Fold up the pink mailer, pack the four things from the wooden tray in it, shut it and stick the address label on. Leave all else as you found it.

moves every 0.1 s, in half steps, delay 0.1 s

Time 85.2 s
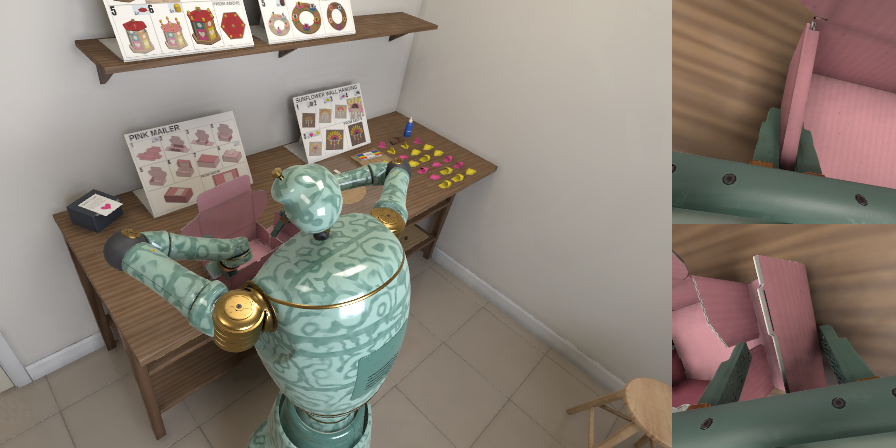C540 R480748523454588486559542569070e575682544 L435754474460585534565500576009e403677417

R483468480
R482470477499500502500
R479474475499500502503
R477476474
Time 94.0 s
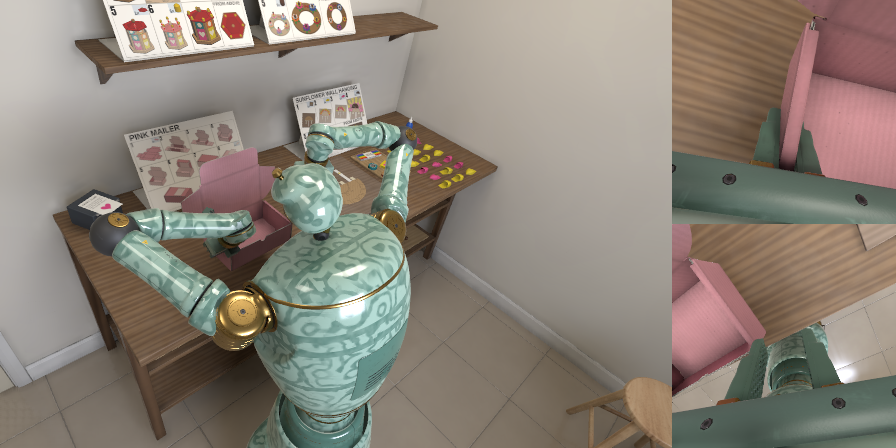C540 R500694509490599510589505545035e569649537 L438726471461584537569500573009e404658409

hold
B500497501
B499492503
B499486505
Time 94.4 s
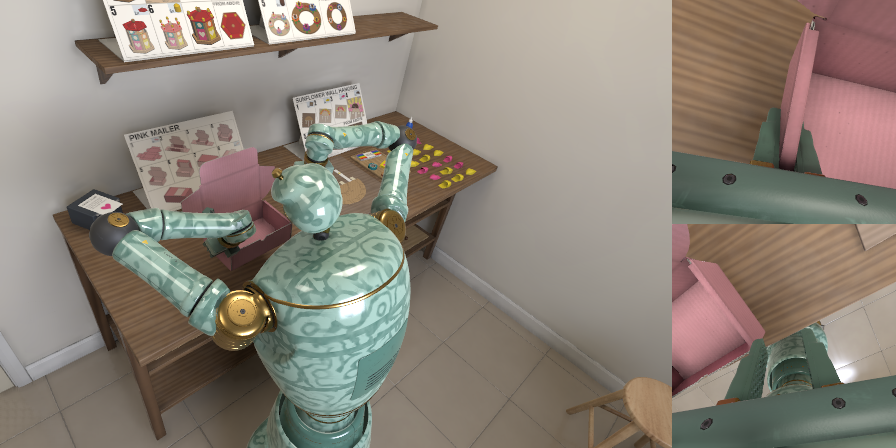C540 R501694509490599510589504545035e569649538 L438726471461584537569500573009e404658409

B499481507
B499476508
B499471510
B499466512
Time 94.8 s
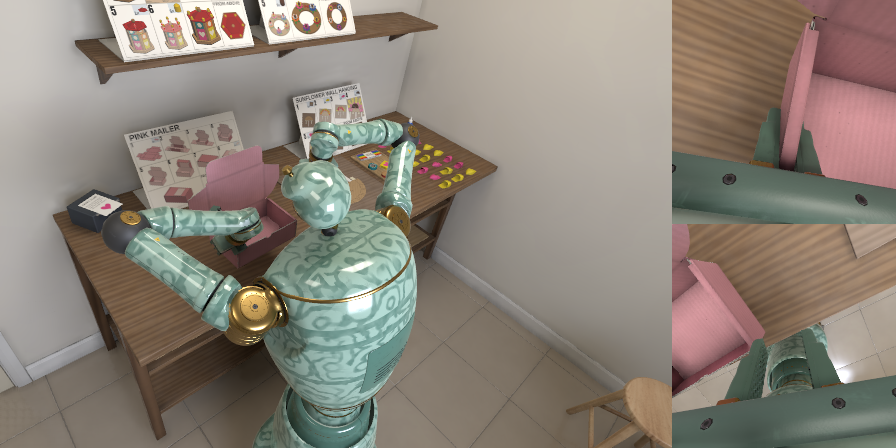C540 R504694514490599510588504546035e573649544 L443726475460584536567500574009e410658412

B498462513
B498458515
B498454516
B498450517
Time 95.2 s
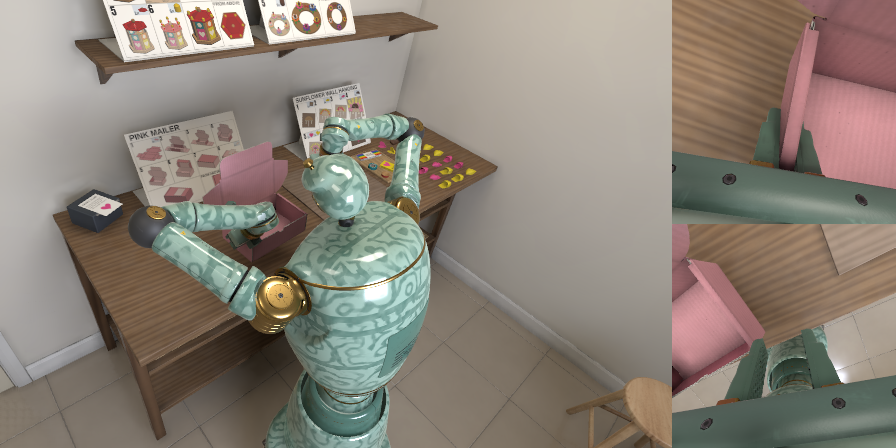C540 R512694524490599509587504550035e579649556 L452726482458584535564500577009e422658418

R502500501 B498448518
B497445519
B497442520
B498440521
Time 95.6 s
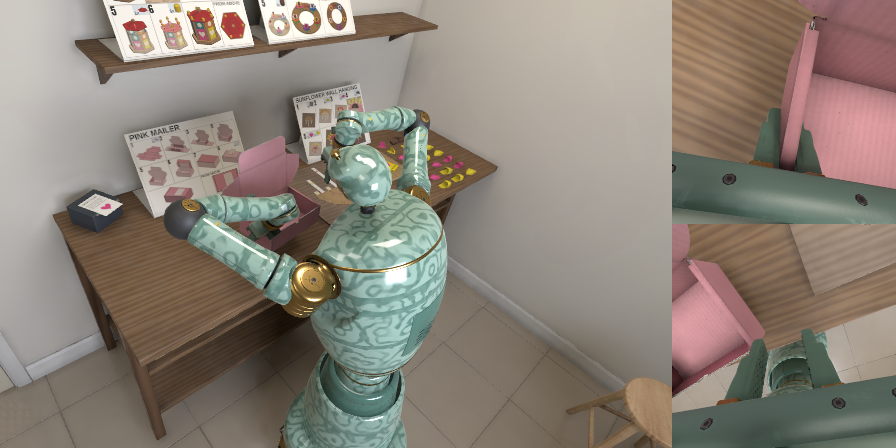C540 R521694539489599509584504555035e587649575 L464726494457584532560500580009e437658428

B498440521
L500500500 B498439521
B497437521
B497438521
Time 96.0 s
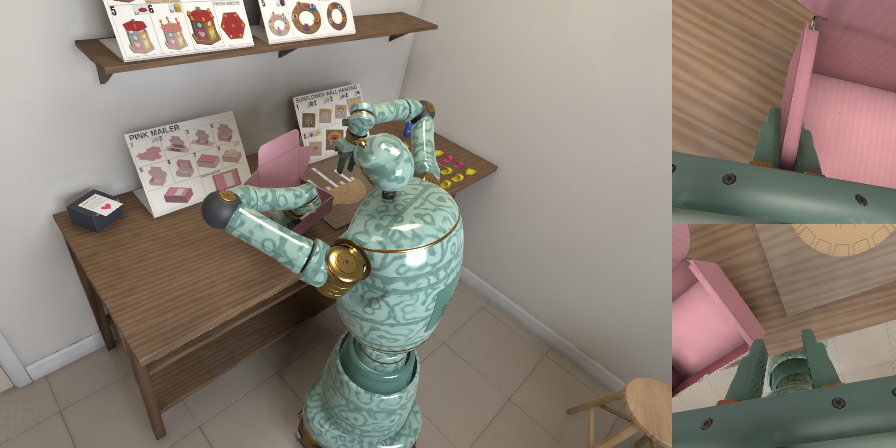C540 R532694556489599508580504560035e594649596 L477726507455584529555500584009e455658441

B498438522
B498439521
B498441521
B498441520
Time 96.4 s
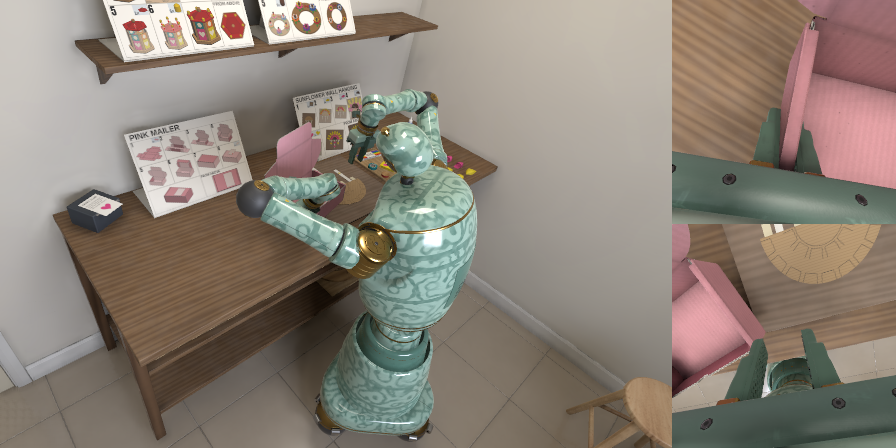C540 R541694575488599507576504565035e601649619 L490726523453584526549500587009e472658454

B497444519
B497447519
B498450518
B498453516
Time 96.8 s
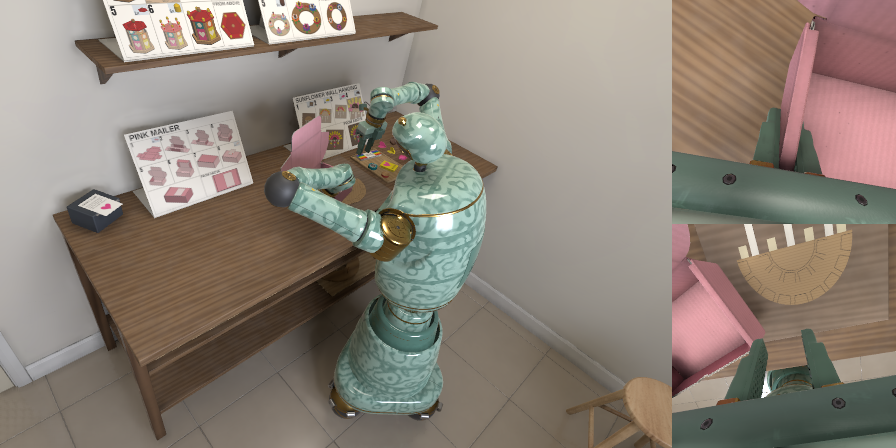C540 R549694592488599506572505569035e606649639 L501726537451584524544500590009e486658468

B498457514
B498462513
B499466512
B499471510
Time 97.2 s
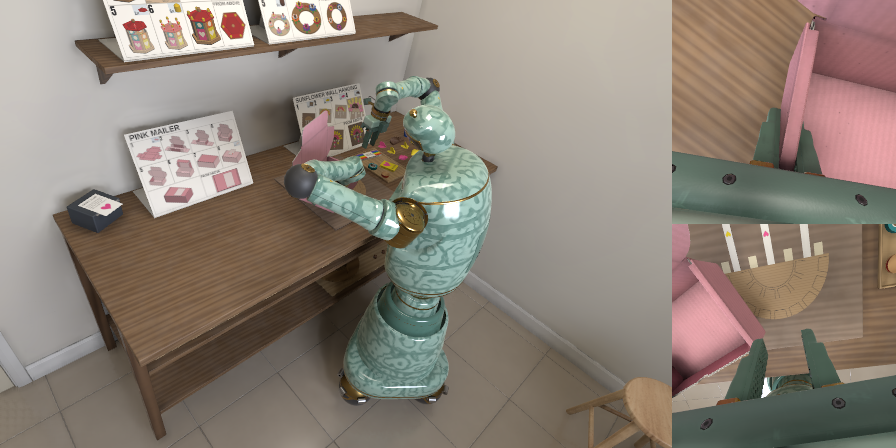C540 R554694606487599506569505572035e609649656 L508726549450584521540500592009e497658479

B499475509
B499480507
B499485505
B499491503
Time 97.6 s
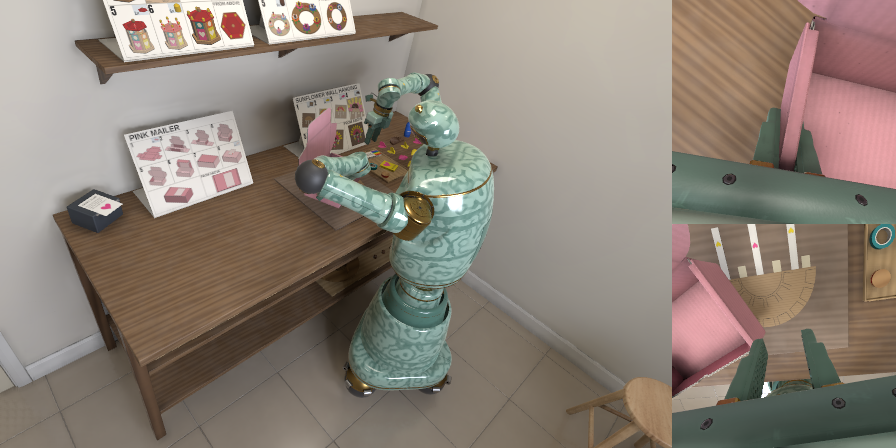C540 R556694614487599505567505574035e610649665 L512726556450584520537500593009e503658485

hold
hold
hold
hold
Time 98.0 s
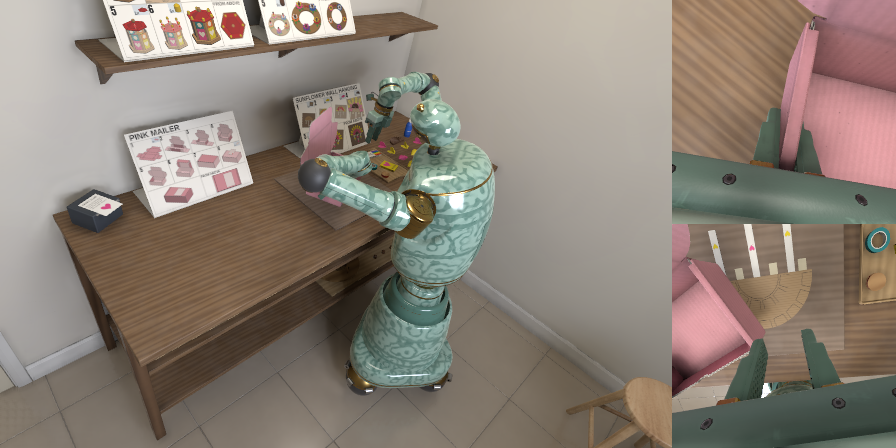C540 R557694616487599505566504575035e610649667 L513726557450584520537500593009e505658487

L502498501502500501500
hold
hold
R506516532498522499500
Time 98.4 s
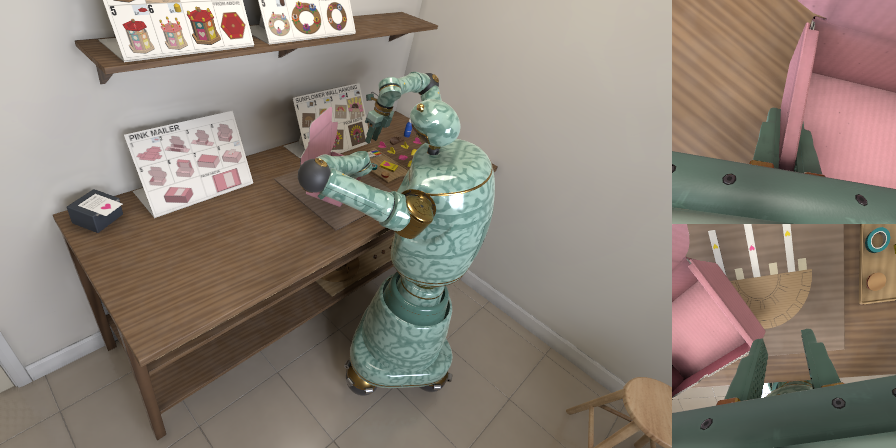C540 R557694616487599505566504575035e610649667 L513726557449584520537500593009e505658487

R512534565497544498500
R515546585497556498500
R517548592498560496500
R518550595498564496500
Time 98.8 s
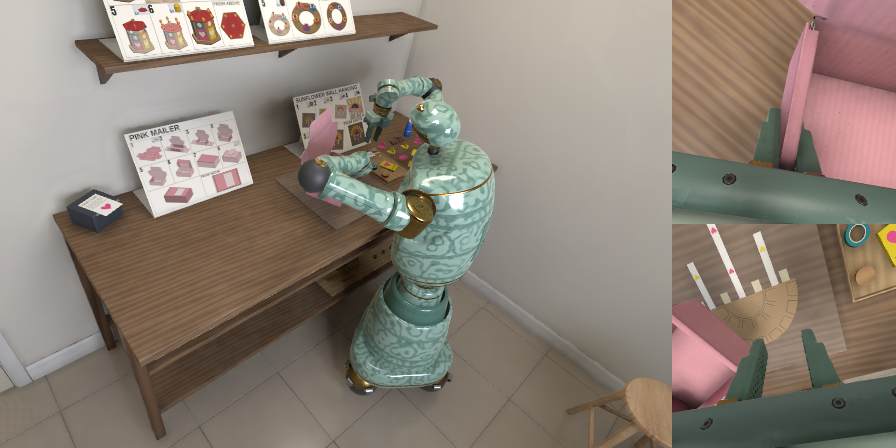C540 R559700627490599506584505554035e617656671 L513726557449584520537500593009e504658487

R518552595500564497505
R518554595498564499500
R518552595496564499510
R516554596496564499500
